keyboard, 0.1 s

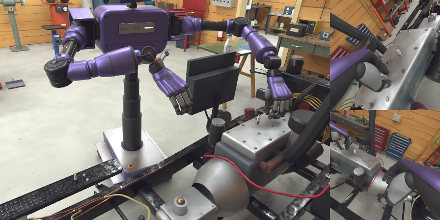R 122 657 1291, 25 95 19, 69 -3 -72, 66, tips 26 36 218, 37 128 220, 7 128 219, -22 129 212, -48 132 191. L 727 774 1446, 1 100 1, -18 -1 98, 26, tips 26 -55 218, 37 -108 219, 7 -108 220, -22 -109 213, -49 -112 191. Camera 1677, 2 47 88, 100 -5 0

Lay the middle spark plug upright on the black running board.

L> d1 e4
